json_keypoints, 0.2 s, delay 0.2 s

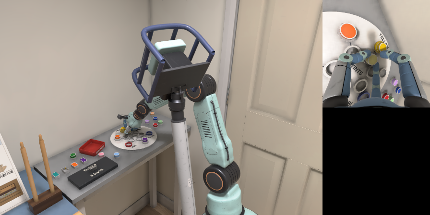R 579 166 41, 62 17 -77, 60 -73 32, 27, tips 0 -23 147, 16 9 145, -21 12 147. Base. Camera -656 670 787, 78 -46 -42, -51 -86 0
{"arm": {"points": [504.8, 145.0, 132.8, 564.7, 182.8, 33.1, 593.3, 148.3, 48.4], "thumb": [0.0, -22.7, 146.6], "index": [15.9, 9.3, 145.4], "middle": [-21.0, 11.5, 147.0]}, "base": [0.0, 0.0, 0.000]}

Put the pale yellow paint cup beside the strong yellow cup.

{"arm": {"points": [504.8, 145.0, 129.8, 569.3, 177.2, 32.6, 588.6, 154.0, 42.9], "thumb": [0.0, -20.2, 145.5], "index": [15.7, 9.3, 145.4], "middle": [-17.0, 8.5, 145.0]}}
